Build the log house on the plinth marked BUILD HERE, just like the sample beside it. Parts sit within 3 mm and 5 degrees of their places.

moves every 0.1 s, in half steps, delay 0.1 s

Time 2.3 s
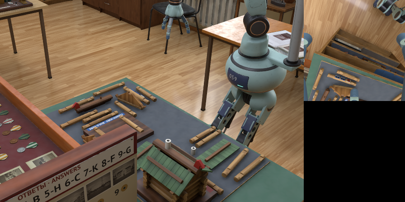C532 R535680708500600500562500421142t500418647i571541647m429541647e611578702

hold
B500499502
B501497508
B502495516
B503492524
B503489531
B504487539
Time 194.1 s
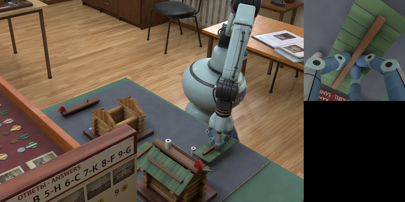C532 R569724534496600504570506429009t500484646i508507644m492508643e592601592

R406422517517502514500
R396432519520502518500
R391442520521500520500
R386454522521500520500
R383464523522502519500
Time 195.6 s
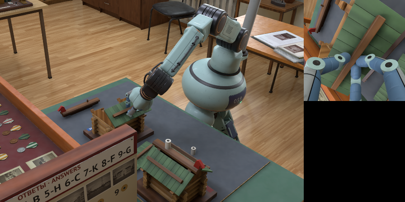C532 R484703552457576548552565444009t500484646i507508643m493508643e559622586

hold
hold
hold
R497502501502500501500
R496504503
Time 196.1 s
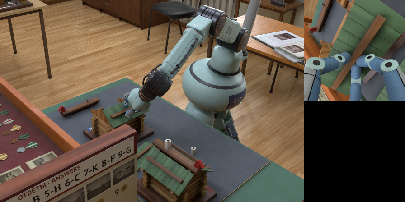C532 R484704552456575548551566445009t500484646i507508643m493508643e560623586

R496508503
R496510503
R498510504
R498508504
R498508504
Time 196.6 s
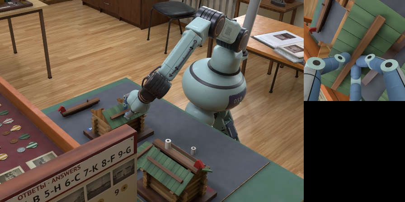C532 R483706553455575549551566445009t500484646i507508643m493508643e559624586

R496508503500502500500
R497506501
R499504502
R499502502
hold
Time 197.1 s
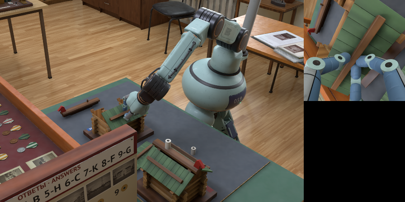C532 R483707554456575549551566444008t500484646i507508643m493508643e558625586

hold
R500500500t500505498i498497499m502497499
Rt500500501i499500500m500500501
R501498498t500498500i502501500m498501500
R501496498t500496500i504502500m496502500
R505484496t500495499i508503501m493503501
R508474490498500499500t500495500i510503502m490503502
R513480480495498493500t500497500m492501502
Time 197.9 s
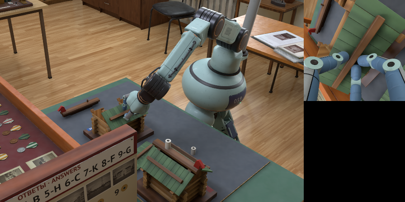C532 R483705553456575549551566444020t500479646i512510644m488510644e559623586

R517496468488494484500i505501502m495501502
R522528455478492474500i503500501
R526554444469490465500m499500501
R526570436465488460500m499500500
R527580435463486459500m499500500
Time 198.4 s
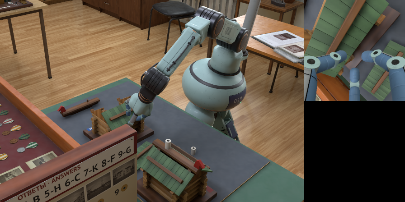C532 R490712541472591531567541438029t500477647i519511646m481512646e556626586

R527578437463488464500
R523570444465490467500
R517554461476492478500
R509540475484494487500
R505522487
